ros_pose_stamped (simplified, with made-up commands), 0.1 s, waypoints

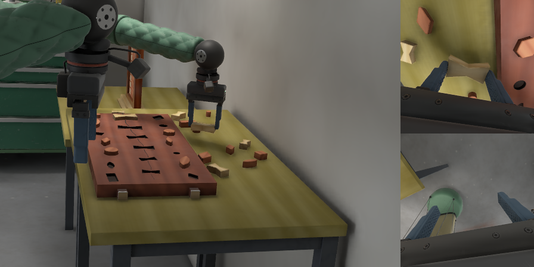R 493 -465 233, 0 0 -100, 0 -100 0, 110. L 749 428 29, 0 0 -100, -97 23 0, 70. Base. Camera 605 -1499 568, 7 96 -28, 100 -5 8
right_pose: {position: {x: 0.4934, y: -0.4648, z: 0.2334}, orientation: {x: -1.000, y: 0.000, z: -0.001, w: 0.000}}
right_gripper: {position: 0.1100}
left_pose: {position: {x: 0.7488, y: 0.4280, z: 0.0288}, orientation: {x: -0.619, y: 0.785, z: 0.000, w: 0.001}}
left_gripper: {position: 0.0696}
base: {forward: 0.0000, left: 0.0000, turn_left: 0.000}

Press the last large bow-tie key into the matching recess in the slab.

right_pose: {position: {x: 0.4930, y: -0.4649, z: 0.2336}, orientation: {x: -1.000, y: 0.000, z: 0.000, w: -0.001}}
left_pose: {position: {x: 0.6744, y: 0.4314, z: 0.0567}, orientation: {x: -0.660, y: 0.751, z: 0.000, w: 0.000}}
left_gripper: {position: 0.0596}
base: {forward: 0.0004, left: -0.0003, turn_left: 0.000}
